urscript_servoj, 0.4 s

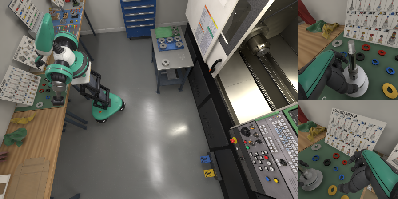R joints 13 42 -11 107 68 -67 14, 465 -187 212, -14 49 -86, 97 26 -1, 46, tips 15 4 125, 15 86 125, 6 44 75, -10 40 66, -21 39 60. L joints 31 26 -79 111 -11 -91 132, 388 -4 95, 35 -36 -87, -72 -69 -1, 47, tips 15 -5 125, 15 -90 126, 6 -44 73, -10 -41 65, -22 -39 57. Torso joints 428. Base. Camera -684 943 1361, -4 -43 -90, -99 13 -2
servoj([0.2233, 0.7296, -0.1870, 1.8650, 1.1908, -1.1667, 0.2477]) # right
rq_move(134) # right
set_thumb([0.015, 0.004, 0.125]) # right
set_index([0.015, 0.086, 0.125]) # right
set_middle([0.006, 0.044, 0.075]) # right
set_ring([-0.010, 0.040, 0.066]) # right
set_little([-0.021, 0.039, 0.060]) # right
servoj([0.5455, 0.4504, -1.3835, 1.9425, -0.1994, -1.5873, 2.3050]) # left
rq_move(130) # left
set_thumb([0.015, -0.005, 0.125]) # left
set_index([0.015, -0.090, 0.126]) # left
set_middle([0.006, -0.044, 0.073]) # left
set_ring([-0.010, -0.041, 0.065]) # left
set_little([-0.022, -0.039, 0.057]) # left
set_torso([0.428])
set_base([0.000, 0.000, 0.0000])

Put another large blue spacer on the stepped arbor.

servoj([0.2881, 0.5263, -0.4006, 2.0460, 0.6135, -1.2223, 0.8429]) # right
rq_move(155) # right
set_thumb([0.015, 0.007, 0.124]) # right
set_index([0.015, 0.084, 0.125]) # right
set_middle([0.006, 0.044, 0.074]) # right
set_ring([-0.010, 0.041, 0.066]) # right
set_little([-0.020, 0.039, 0.060]) # right
servoj([0.5720, 0.7953, -1.3783, 2.1902, -0.0985, -1.3667, 2.2046]) # left
rq_move(131) # left
set_thumb([0.014, -0.005, 0.125]) # left
set_index([0.015, -0.089, 0.126]) # left
set_middle([0.006, -0.044, 0.074]) # left
set_little([-0.021, -0.039, 0.059]) # left
set_base([0.000, 0.000, 0.0001])
